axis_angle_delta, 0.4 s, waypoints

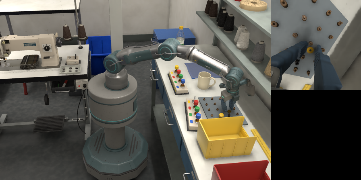R 744 -234 32, 13 23 -96, 88 43 22, 26. Camera 357 -1580 1025, -10 82 -56, 99 12 0

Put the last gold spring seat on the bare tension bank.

position: -0.1 0.0 -1.1; rotation: -0.99 -0.09 -0.09 0.2
